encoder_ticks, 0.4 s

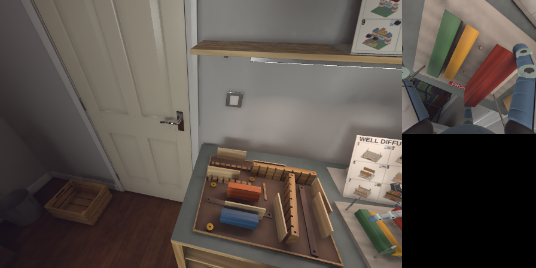R joints 41 51 64 4 62 42, 475 -425 957, 0 0 -100, 8 -100 0, 142, tips 0 -111 127, 80 42 142, -82 43 141. Torso joints 307. Base. Camera 55 229 1574, 78 18 -60, 22 -98 0
2519,2623,2775,2095,2751,2527,142,0,-111,127,80,42,142,-82,43,141,307,0,0,2048

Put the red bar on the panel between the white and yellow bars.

2521,2641,2770,2092,2733,2526,142,0,-112,126,64,40,149,-65,40,148,307,0,0,2048
